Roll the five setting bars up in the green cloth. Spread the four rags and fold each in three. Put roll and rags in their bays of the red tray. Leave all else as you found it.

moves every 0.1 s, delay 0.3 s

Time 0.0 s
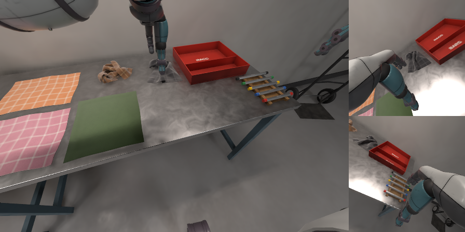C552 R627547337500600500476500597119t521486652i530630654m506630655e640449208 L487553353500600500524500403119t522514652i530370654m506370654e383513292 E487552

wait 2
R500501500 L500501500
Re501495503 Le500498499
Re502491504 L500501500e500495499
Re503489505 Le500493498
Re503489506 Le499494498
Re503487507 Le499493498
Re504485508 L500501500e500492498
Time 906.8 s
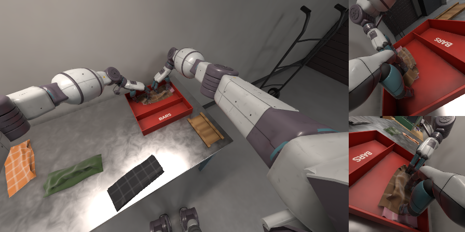C554 R476661425497600498411496456056t521517653i530593655m505593654e542579345 L442662401504600502411505455056t522478654i531401654m506404655e378570294 E486554

Rt501520498i500489498m500494499 Lm500502500
Rt501516498 Li500503500m500502500
Rt501507499m500496500 Li500502500
Rt500500501i500499501 Lm500501500
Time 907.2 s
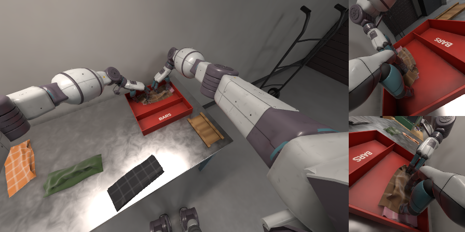C554 R477661426497600498410496456048t521522653i530589654m505592654e542579345 L442661402504600502411505455052t522478653i530406655m506404654e378570294 E486554

Rt499497501i500501501m500498501
R500501500
Ri500499500m500497500
Ri500499500m500498500 Li500500499
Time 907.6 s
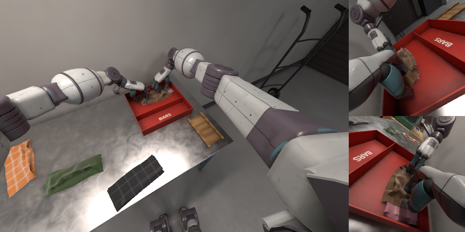C554 R477662425497600498410496456028t522535651i530581653m506587653e542579345 L442661401505600502411505455050t522477653i530408655m506406654e378570294 E486554

Rt500498501
Rt500497501i500500501 L500500501i500499500
Ri500501501 L500496501
L501491501
Rm500499500 L502486501
L502484501
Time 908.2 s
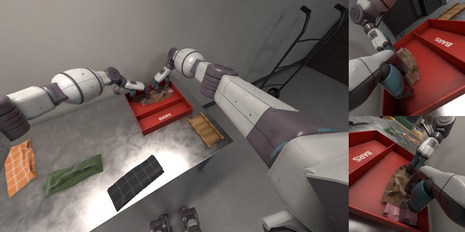C554 R476661425496600498410496456028t522534652i530581654m506584654e542579345 L442661402504600502411505455050t522477653i530408654m506407654e378570294 E486554

L500482502
L499482501500499499500
L497481502501499498500
L496482502501499497500
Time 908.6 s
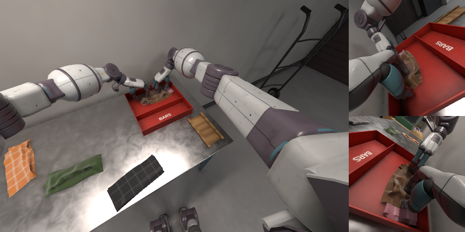C554 R477661425496600498411496456029t522533652i530582655m506583654e542579345 L443655402504600502411505455050t522477653i530407655m506407654e376567294 E486554

L497485502501499497500
L498489502501498497500
L499494501
hold
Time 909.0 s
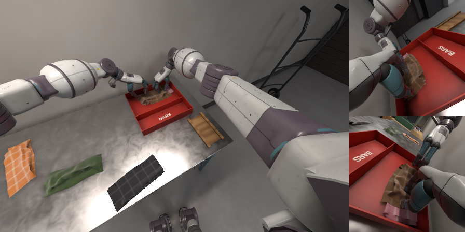C554 R477661425496600498411496456029t522533652i530582655m506583654e542579345 L442648403507600504411508454050t522477653i530407655m506407654e374564292 E486554

L500500500
hold
L501501501
L505504500501500499500
L509507499501499498500
L513510497501499497500
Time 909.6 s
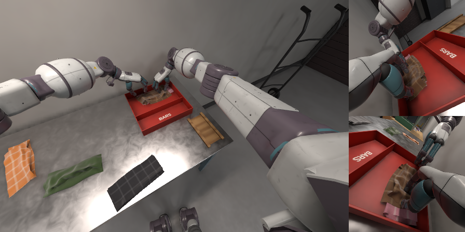C554 R476661425496600498411496456029t522533652i530582655m506583654e542579345 L441645403509599505412510453050t522477653i530407655m506407654e372563291 E486554

L516511497502499497500
L517514497502498497500
L516515497502498497500
L513514497501499497500
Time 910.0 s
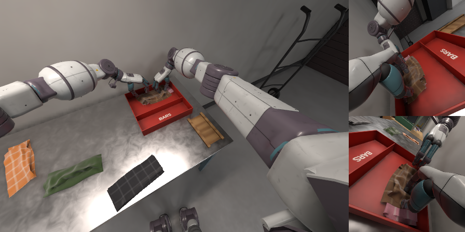C554 R476661425496600498411496456029t522533652i530582655m506583654e542579345 L444647403511599506413512452050t522478653i530407655m506407654e373566291 E486554

L509512498501499498500
L505512499
L502511500
L499511500
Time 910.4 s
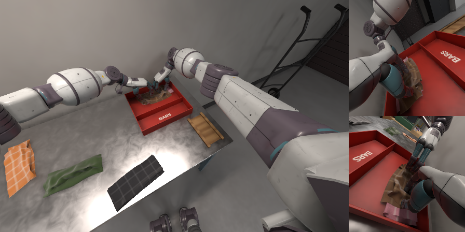C554 R476661425496600498411496456029t522533652i530582655m506583654e542579345 L451653401515598509415518451050t522478653i530407655m506407654e374570290 E486554

L498510500
L498508499
L498505499
L497504499
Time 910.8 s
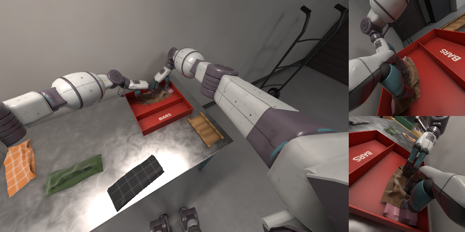C554 R476661425496600498411496456029t522533652i530582655m506583654e542579345 L452658401516598509415519450050t522477653i530407655m506407654e375573290 E486554

L496502499
L495502498
L494502497
L493502496
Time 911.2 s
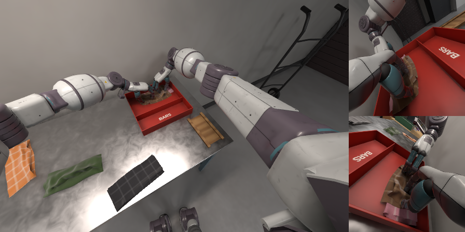C554 R476661425496600498411496456029t522533652i530582655m506583654e542579345 L452660400516598509415519450049t522476653i530407655m506407654e375575289 E486554

L492502495t499503500
Ri500499500 L492502495
L493501496
Rt499498501 L494500496t500503500
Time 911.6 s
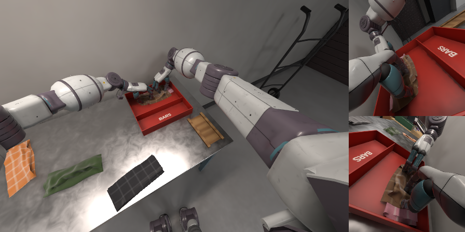C554 R476661425496600498411496456029t522533652i530583655m506583654e542579345 L449660399516598509415518450048t522475653i530407655m506407654e373575288 E486554

L494501497
L495501497t501500500
Rm500499500 L497501498
L498500499t500499500
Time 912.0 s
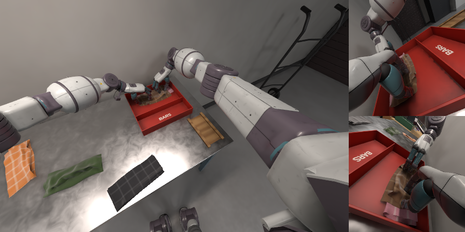C554 R476661425496600498411496456029t522533653i530582655m506583654e542579345 L447660397516598509415519450051t521478653i530407655m506407654e371574286 E486554

Ri500499500 Lt500499500
Rt499499500
hold
Rm500499500
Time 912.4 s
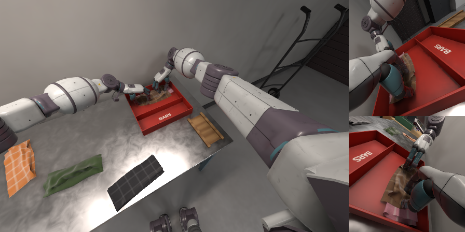C554 R476661425497600498411496456029t522533653i530582655m506583654e542579345 L445660396516598509415519450051t521478653i530407655m506407654e370575285 E486554

R500501500 L500499501
R501497500i500499500 L501496501
R501492500e514496503 L501491501
R501488500e516494504 L501487500
R500485499i500503500m500502501e514494502 L501484500
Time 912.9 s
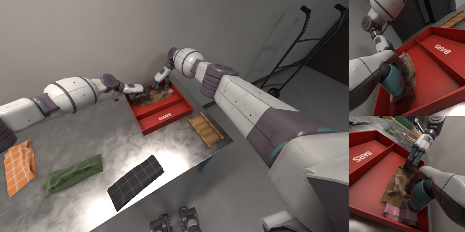C554 R476661425497600498411496456028t522533653i530581655m506581654e542579345 L445660396516598509415519450051t521478653i530407655m506407654e370574285 E486554

R500483498t500496501i500507500m500506501e514495502 L500483500
R500481496t500498500i500505500m500504500e518494502 L500482498t500501500i500498500m500499500
R502481492500499500500t500495500i500506500m500506500 L500482494
R503477486t500493500i500507500m500507500 L500479488499500501500
